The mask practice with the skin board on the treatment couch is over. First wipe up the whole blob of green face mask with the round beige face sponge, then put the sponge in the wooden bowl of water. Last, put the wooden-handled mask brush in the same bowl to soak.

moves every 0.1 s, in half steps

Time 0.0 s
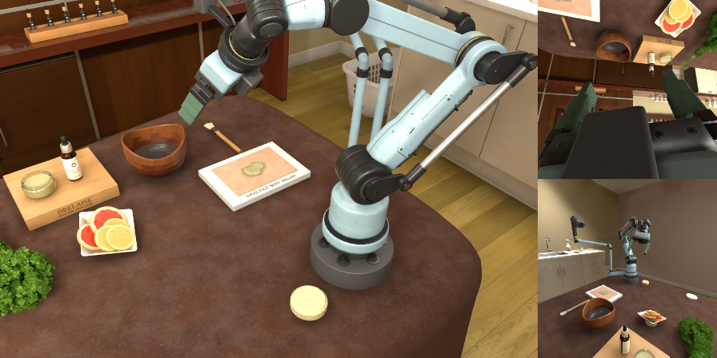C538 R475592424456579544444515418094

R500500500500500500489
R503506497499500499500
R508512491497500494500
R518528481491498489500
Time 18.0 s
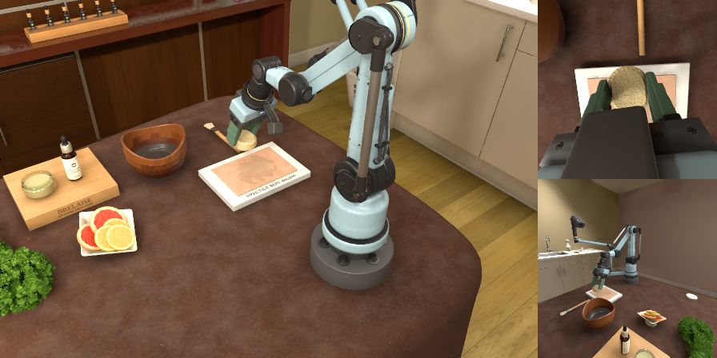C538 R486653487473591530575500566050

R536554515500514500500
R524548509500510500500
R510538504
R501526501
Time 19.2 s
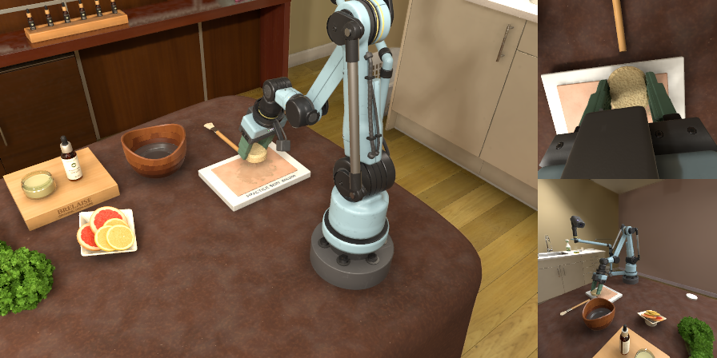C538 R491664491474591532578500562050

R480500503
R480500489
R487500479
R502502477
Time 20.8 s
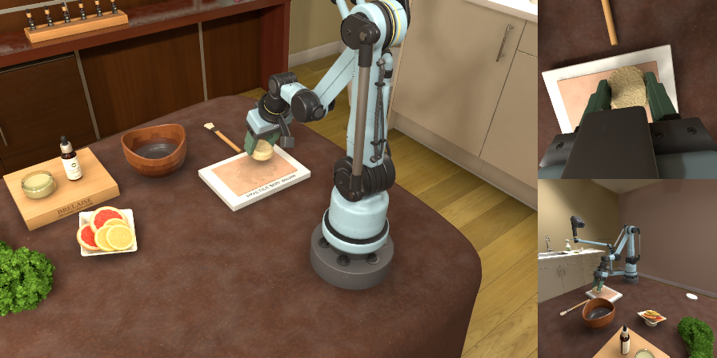C538 R496659488477591533583501556050

R546504467501522499500
R536514474500516500500
R522518485
R510518493
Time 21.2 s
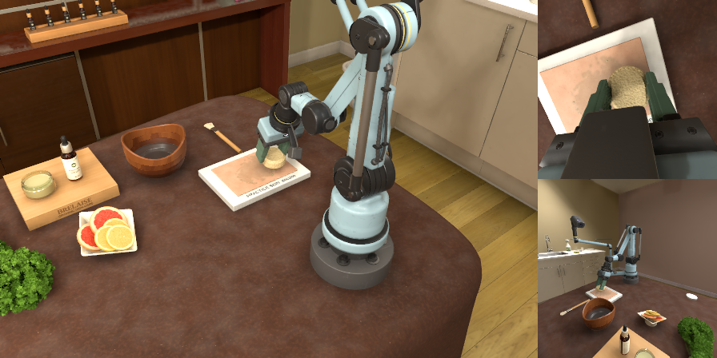C538 R503662483481591536589500546050

R503516497500502500500
R501510499
R500504497
R503502497
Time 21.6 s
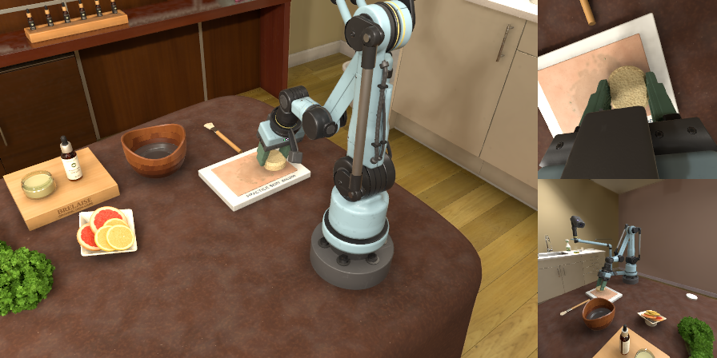C538 R503663483481591537589500545050

R508502500
R507500507
R502500513
R490500513
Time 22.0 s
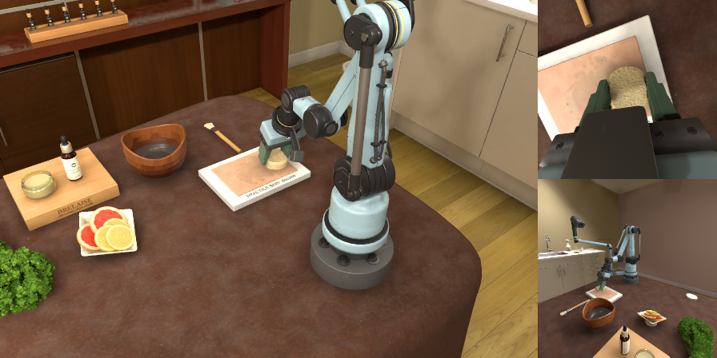C538 R504664484481591536589500545050

R482500505
R481500493
R491502483
R502502480
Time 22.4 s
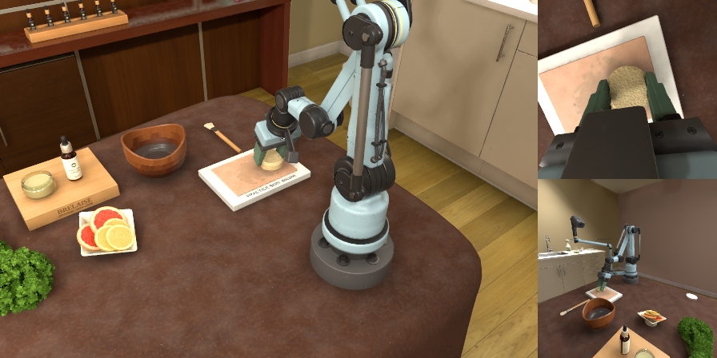C538 R502664482481591537589500545050

R515500484
R520500494
R520500508
R510500518
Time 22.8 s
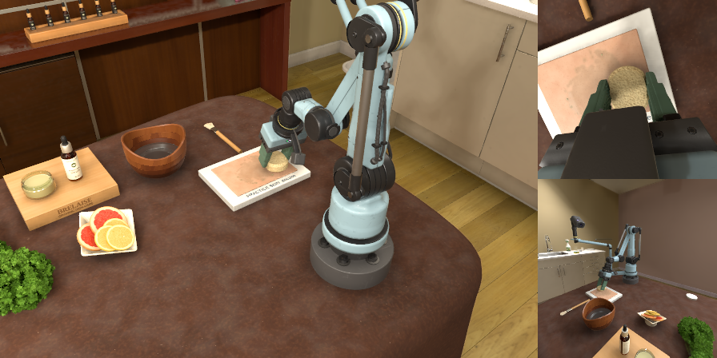C538 R505664482481591536589500545050

R498500523
R489496517
R492486506
R493480496500498500500
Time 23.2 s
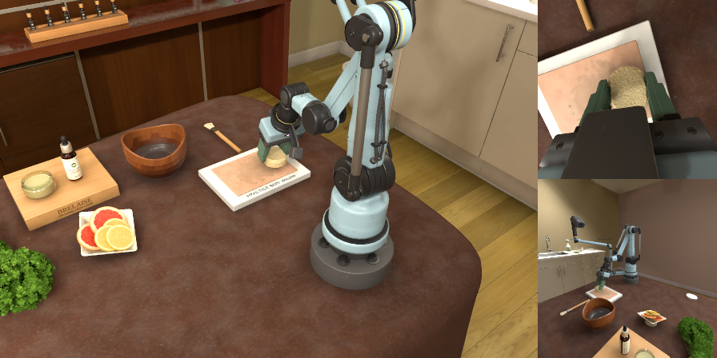C538 R504662485481591536589500545050

R493482490500494500500
R483486481500488500500
R471488464500482500500
R457492447500474500500
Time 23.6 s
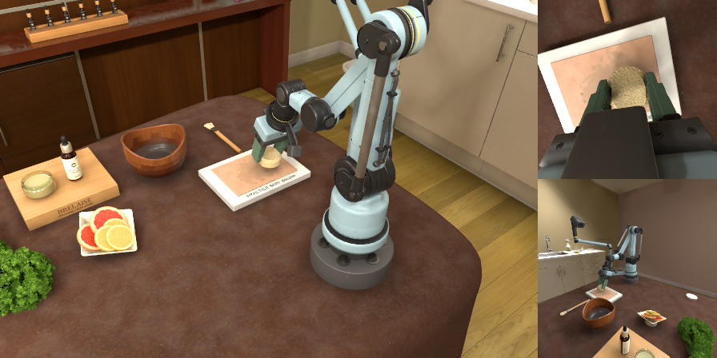C538 R501659481479591535585500552050

R449498434500468500500
R448504436500468500500
R457508444500474500500
R468514461500484500500
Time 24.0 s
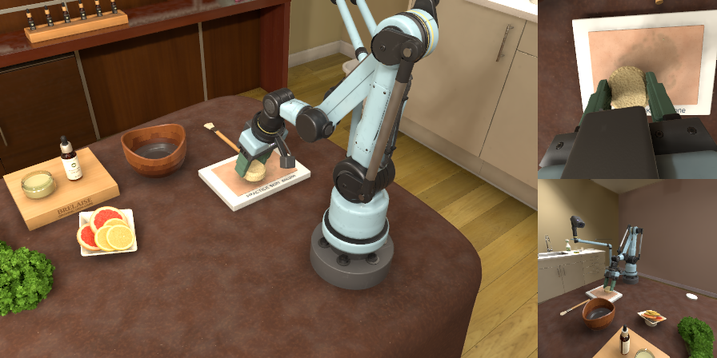C538 R491660468473591530573499568050

R483518478499492501500
R493518490
R497516497
R500510500
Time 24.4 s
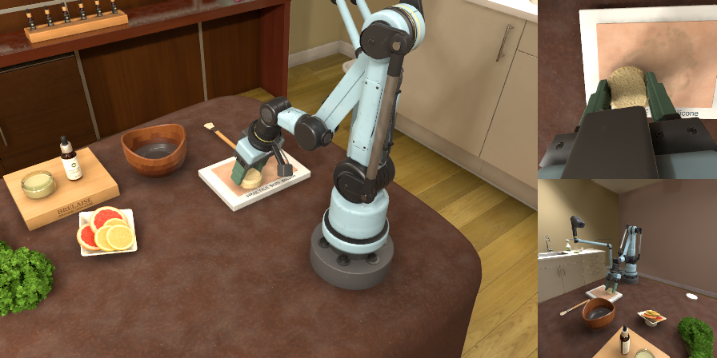C538 R488663465471591529571500571050

hold
hold
hold
hold
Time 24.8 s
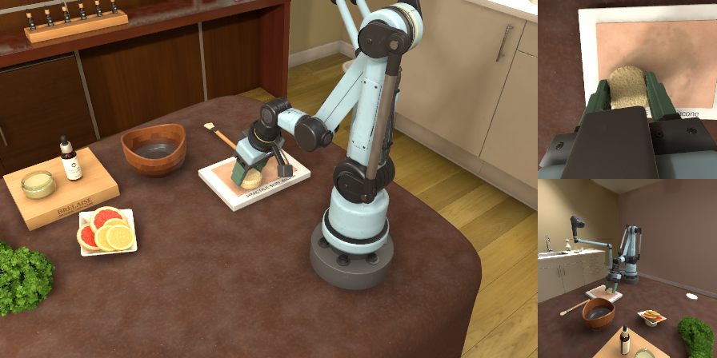C538 R488664465471591529571500571050

R500502497
R501502496
R507500498
R510500504
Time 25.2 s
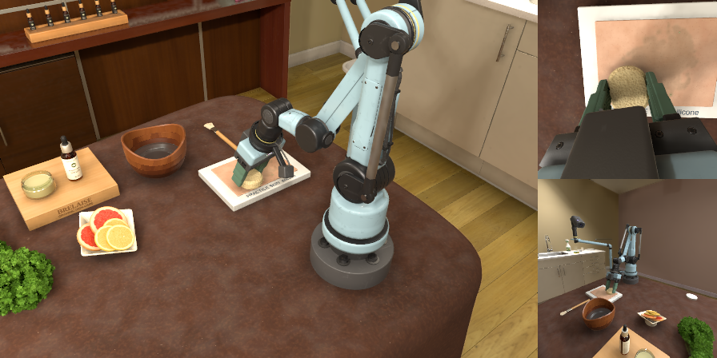C538 R489664465471591529571500571050

R506500514
R496500518
R485500510
R477500498
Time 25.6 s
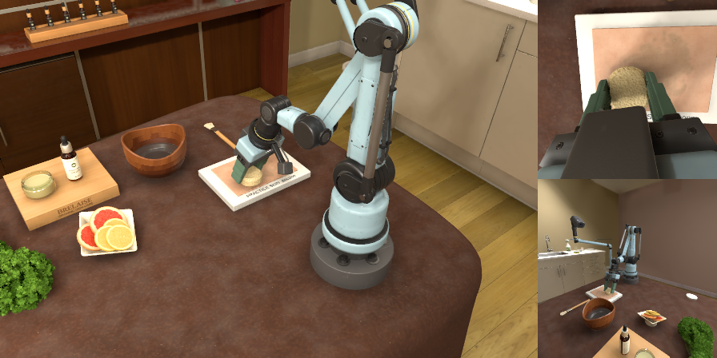C538 R488664467471591529571500571050

R481500485
R494500477
R511502477
R522502485
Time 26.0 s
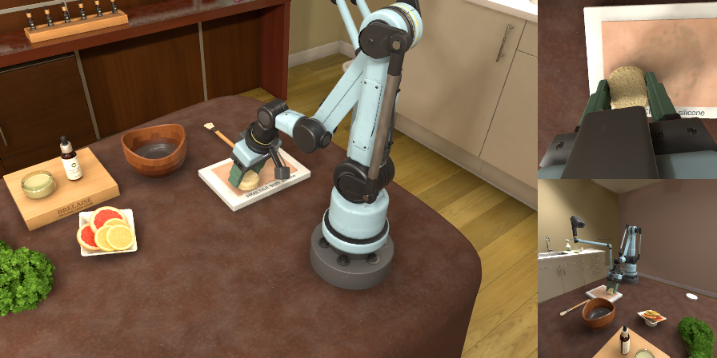C538 R488664463471591529571500571050

R526500502
R520500517
R505500524
R491500524
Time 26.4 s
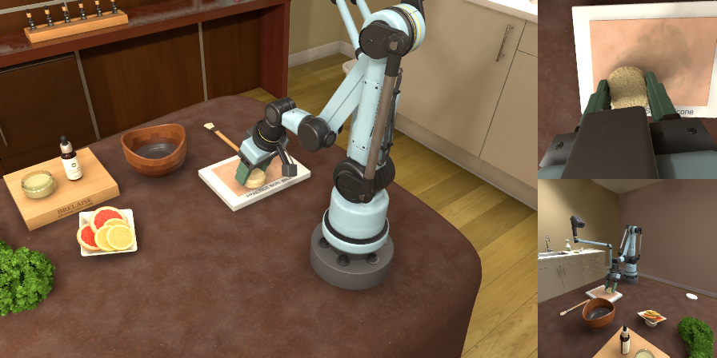C538 R490664466471591529571500571050

R489492517
R492482509
R492468503
R489454503
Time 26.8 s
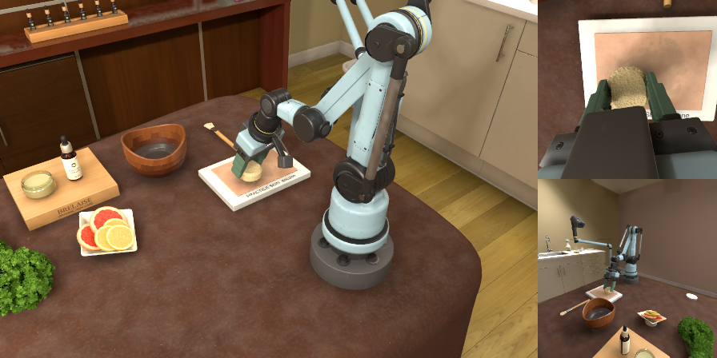C538 R489660468471591528571500571050

R482444505
R476440508
R476450508
R480464506
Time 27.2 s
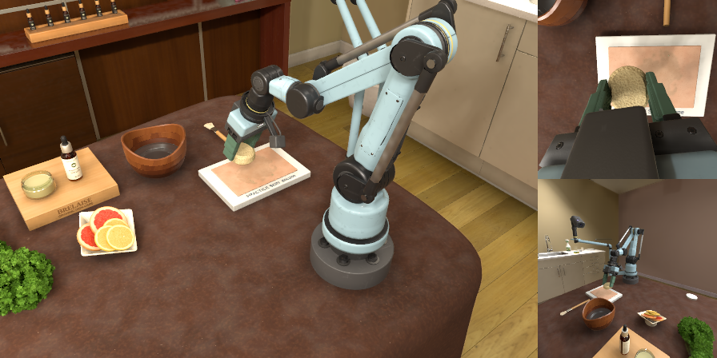C538 R484648469471591528571500571050

R489482503
hold
hold
R500500500
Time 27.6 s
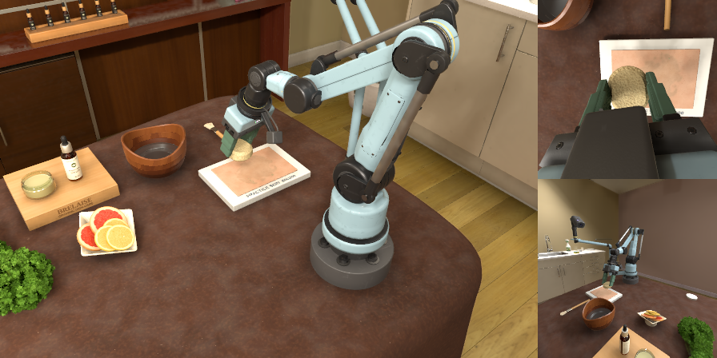C538 R483647470471591529571500571050

hold
R493498502
R482494505
R461484512
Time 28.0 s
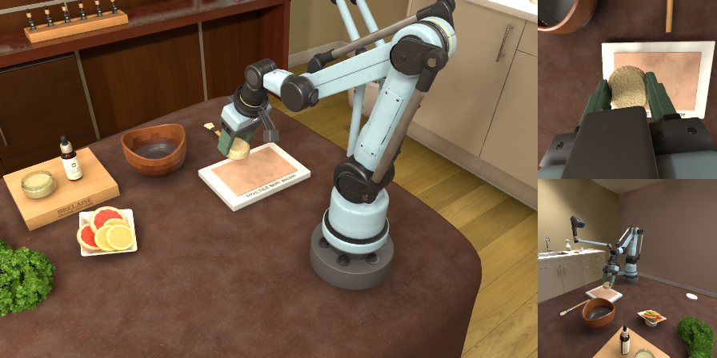C538 R481646470471591529571500571050

R434476520
R411470526500498500500
R397470529
R389474532
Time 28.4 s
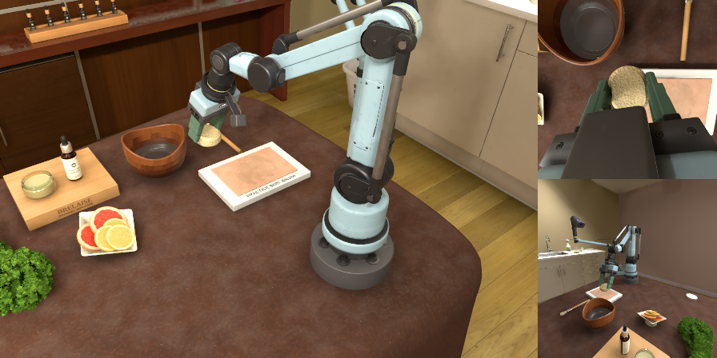C538 R462640476471591528570500571050

R387480533
R389486532
R393494530
R407510527
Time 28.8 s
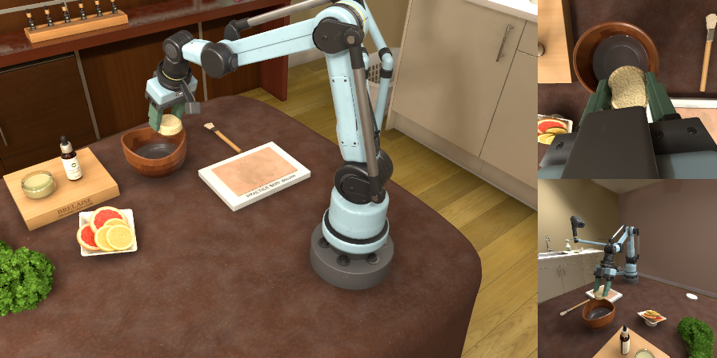C538 R440638482471592528570500571050

R431536523501498501500
R459562514
R479582507
R494580503
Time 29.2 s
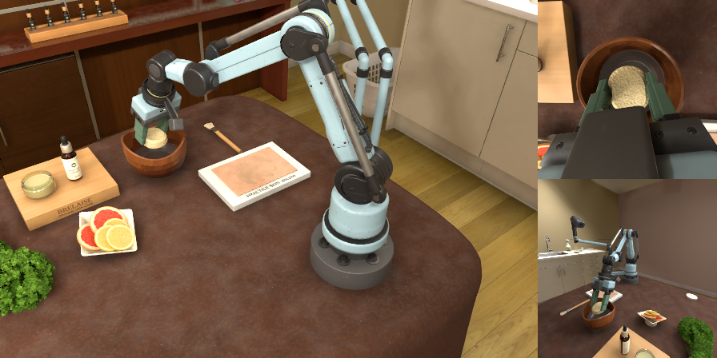C538 R433649485471591528570500572050

R500568500
R500552500
R500538500
R500524500
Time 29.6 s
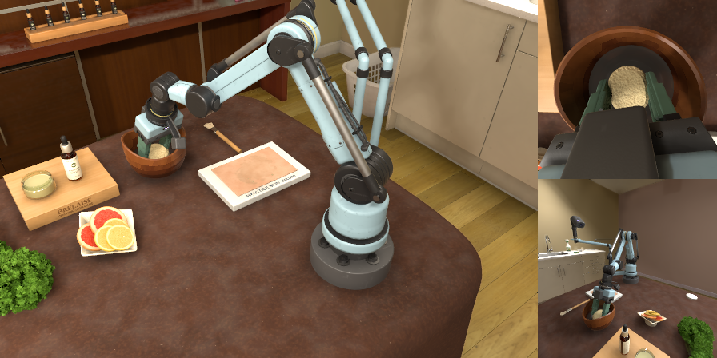C538 R432661485470591529569500572050

hold
hold
hold
R500500500500500500524
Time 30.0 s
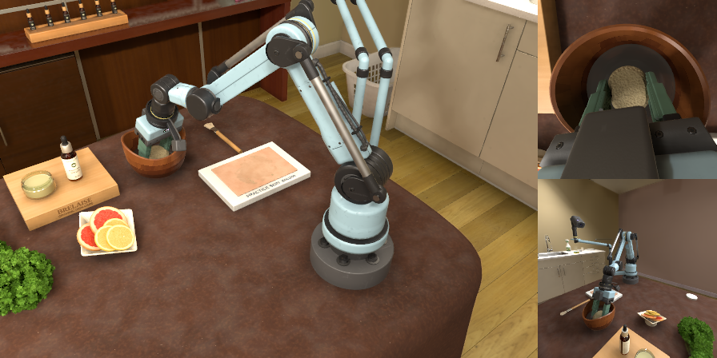C538 R432662485470591528569500572050

hold
hold
hold
hold
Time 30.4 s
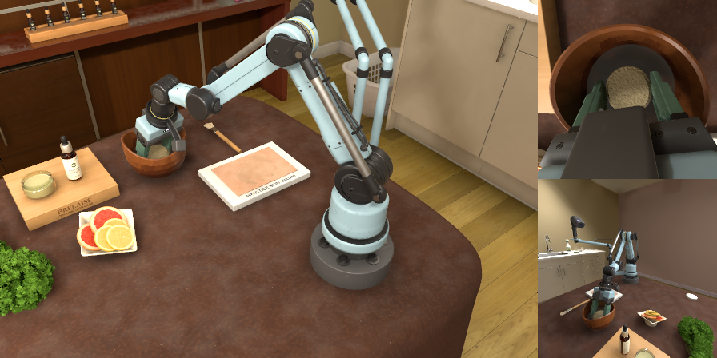C538 R432662485470591528569500572061

hold
hold
hold
hold
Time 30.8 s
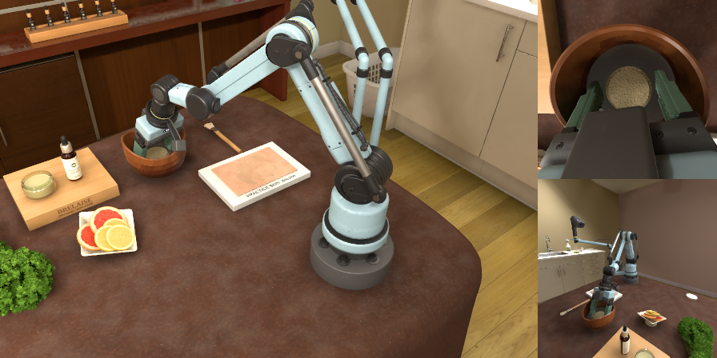C538 R432662485470591528569500572074

hold
R500488500
R500472500
R500446500
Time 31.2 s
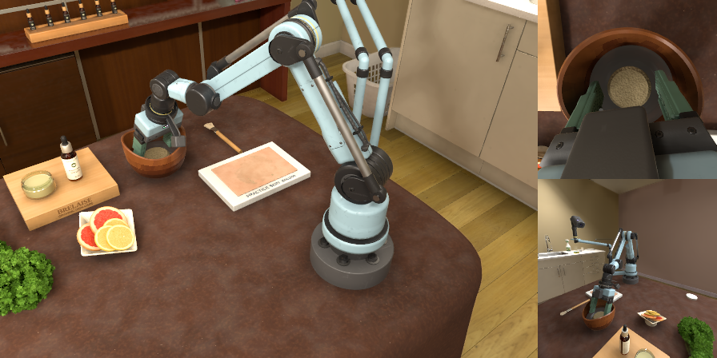C538 R432659485470591528569500572074

R503426500
R509414505
R519416512500502500460
R539438526500504500460
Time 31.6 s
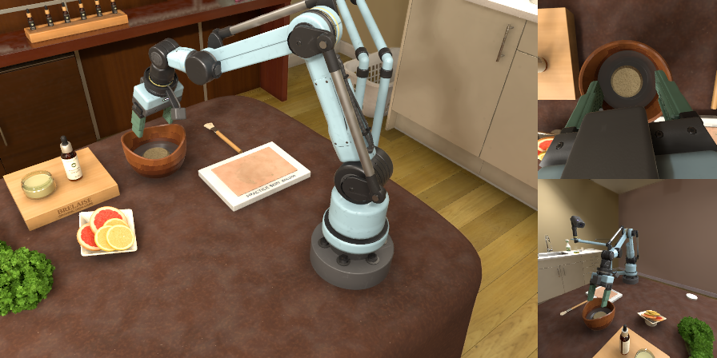C538 R434643486471591528570500572074

R560464538500506500460
R579488551500508500500
R587504556500510500464
R593518559500510500500
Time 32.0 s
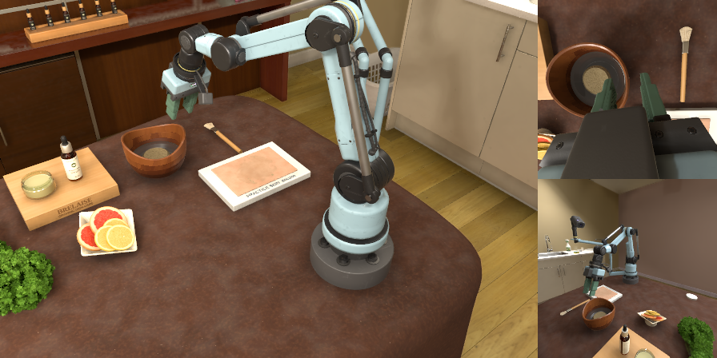C538 R451640497472591530574500567034

R590528559500510500500
R584542554501510499500
R579552551501510499500
R567560543500510500500
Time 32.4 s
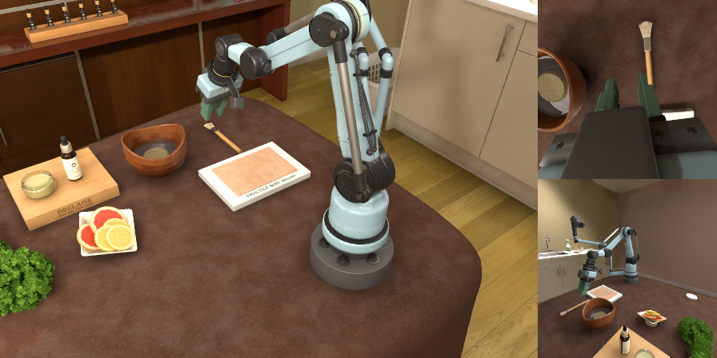C538 R468649507474591532578500562028

R554562536500510500500
R536550523
R521532512501504499500
R509516505
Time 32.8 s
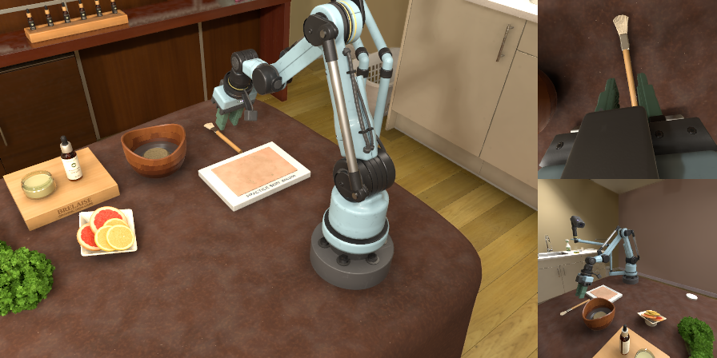C538 R475658512476591533581500559028

R503506503
hold
hold
hold
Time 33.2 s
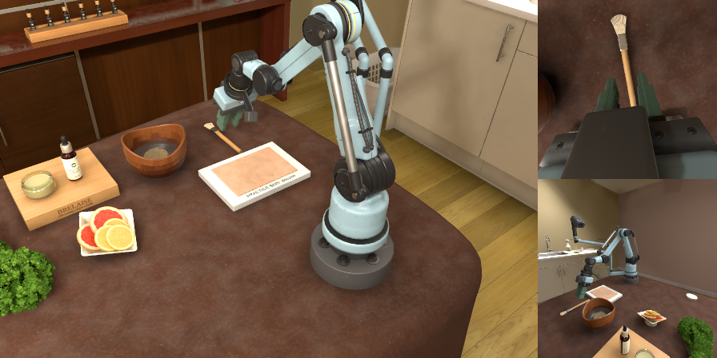C538 R475658512476591534581500559028

R499508501
R496518504
R493534510
R492546511
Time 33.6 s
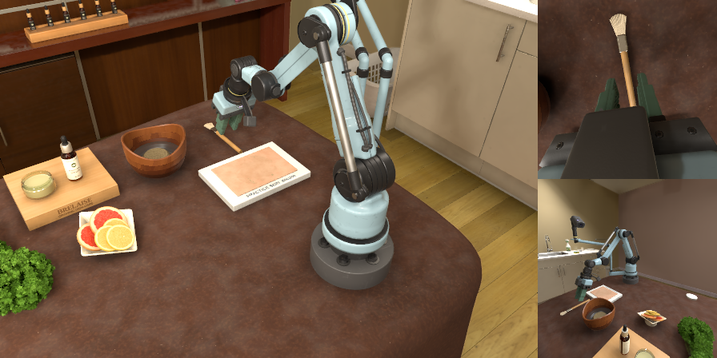C538 R474662513476591534581500559028

R493544510
R493536507
R494524506
R496518504
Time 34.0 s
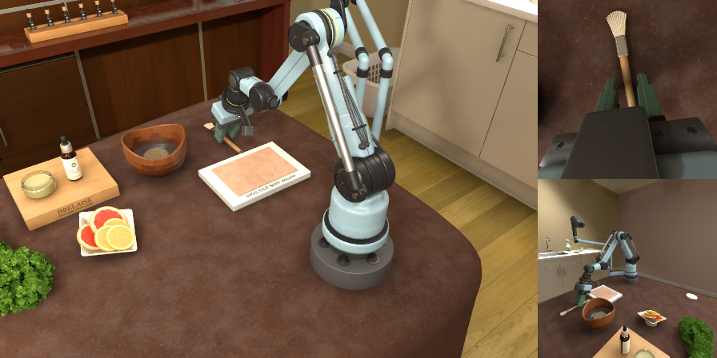C538 R473670515476591534581500559028

hold
hold
R501500501
R501500501500500500472
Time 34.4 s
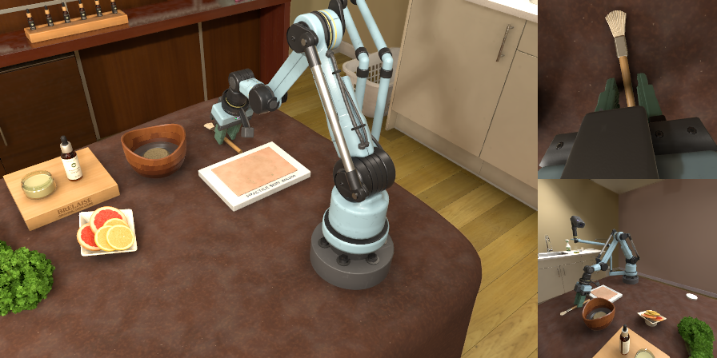C538 R473670515476591534581500559028

hold
hold
hold
hold
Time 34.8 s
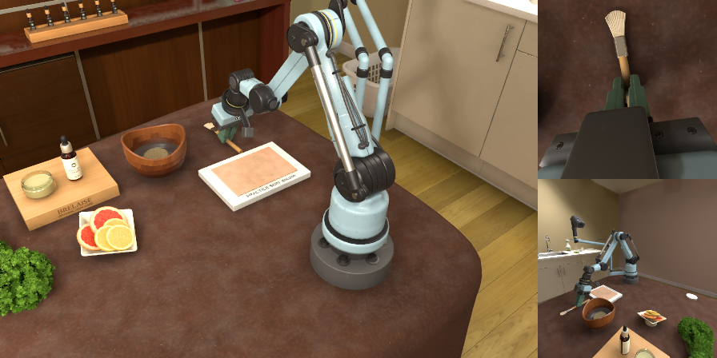C538 R473670515476591534581500559010

hold
hold
hold
R497488497499500499500
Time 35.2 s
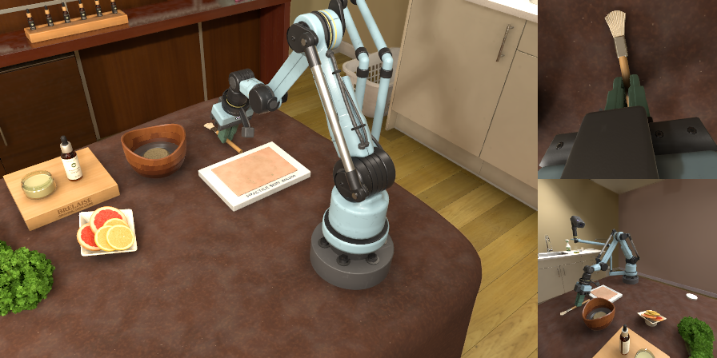C538 R473670515476591534581500559010

R497474494
R491454486494500497500
R484436476493500496500
R471424461491500495500
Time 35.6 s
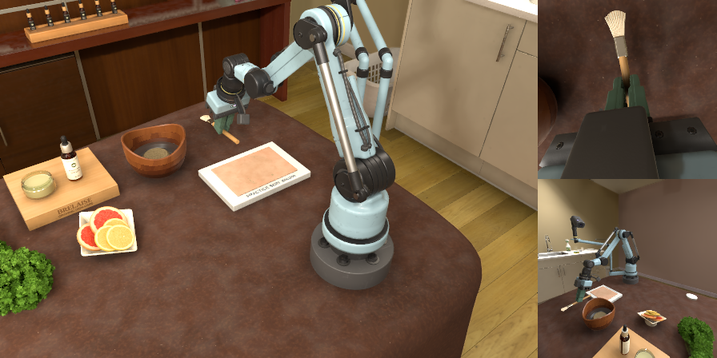C538 R471662512478593531581500559010

R459424447491500495500
R452430437491500495500
R448436430490500493500
R445442427490500493500
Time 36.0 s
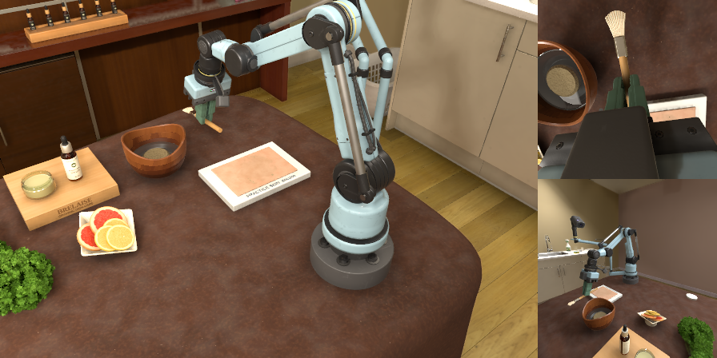C538 R461646498483596524581500559010

R443448423490500493500
R442460422491500495500
R439474419491500495500
R442492425491500495500
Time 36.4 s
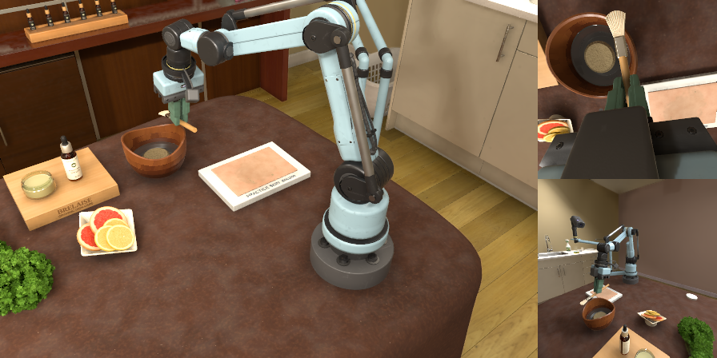C538 R449638482487598518581500558010

R448504430491500495500
R462508450
R475506468496500499500
R488504486
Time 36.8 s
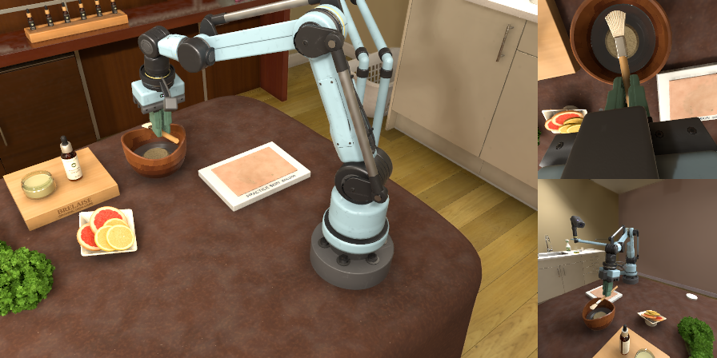C538 R442640473490598514581500558010

hold
hold
hold
hold
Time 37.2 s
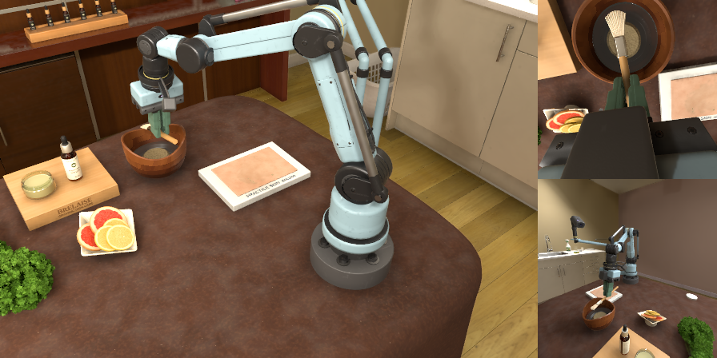C538 R441640473490598514581500558010

R500508503497500497500
R499516504491500495500
R495530509486500489500
R492540511480498486500
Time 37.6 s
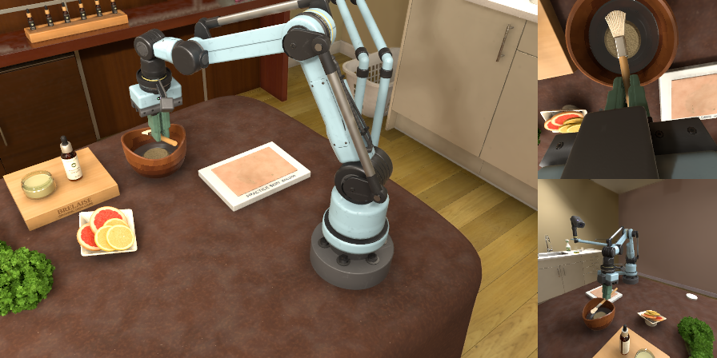C538 R441643474493599509581500558010

R490544513478498485500
R492542511480500486500
R495536509486500489500
R497526506
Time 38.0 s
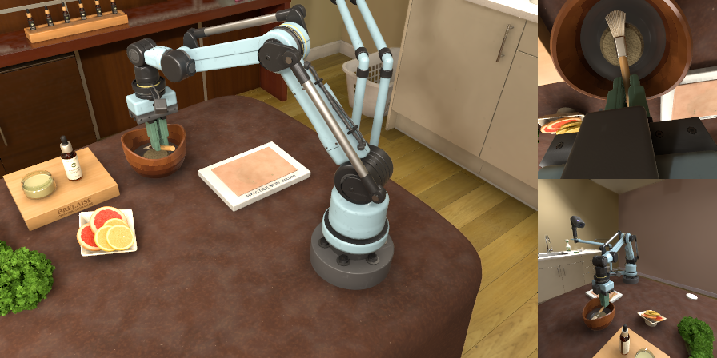C538 R439652476504600495581500559010

R499520501497500497500
R500516500
R500510500
hold
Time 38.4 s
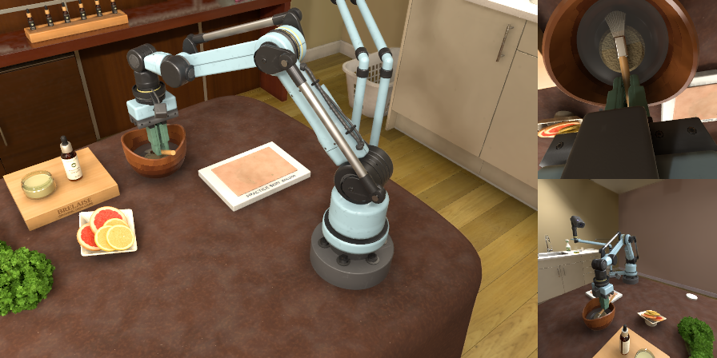C538 R439655476504600494581500559010

hold
R500500500
hold
R500500500500500500520
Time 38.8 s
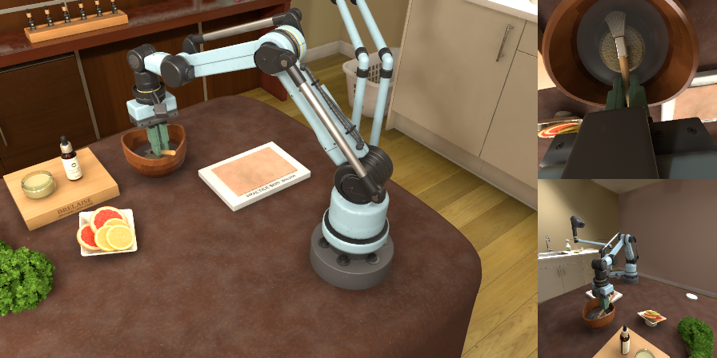C538 R439655476504600494581500559010

hold
hold
hold
hold
